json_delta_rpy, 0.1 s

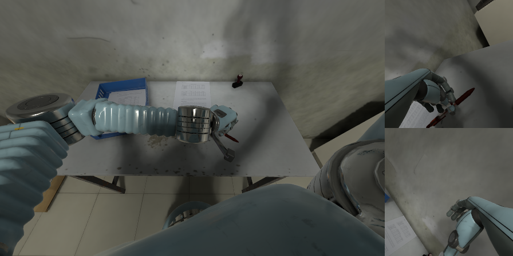R 495 -368 530, 0 0 -100, 100 0 0, 108, tips 16 23 126, 25 155 127, 7 155 127, -11 156 122, -28 156 103. L 347 -220 120, -2 2 -100, -51 86 3, 4, tips 16 -77 124, 25 -97 127, 7 -97 126, -11 -94 122, -28 -97 106. Camera 137 -24 517, 54 -19 -82, -33 -94 0

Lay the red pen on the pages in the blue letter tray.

{"left": {"position": {"x": 15.5, "y": 16.4, "z": -0.2}, "rotation": {"roll": 0.1, "pitch": 0.0, "yaw": 0.8}, "grip": 0.00}}
